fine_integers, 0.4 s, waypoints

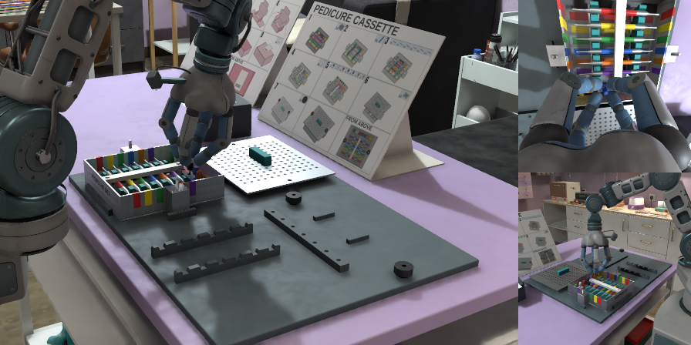R 480 50 86, -17 17 -97, 70 71 0, 18, tips 0 -19 157, 18 0 157, 0 19 158, -18 0 158. Base. Camera -19 -1006 544, 48 79 -39, 86 -51 2
48006,5044,8584,-11066,-26973,-1400,1819,0,-1860,15722,1839,0,15736,0,1859,15767,-1848,0,15762,0,0,0

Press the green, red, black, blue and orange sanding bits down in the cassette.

48075,4897,7477,-11062,-26979,-1387,1874,0,-1842,15714,1762,0,15731,0,1817,15722,-1817,0,15784,-4,1,10
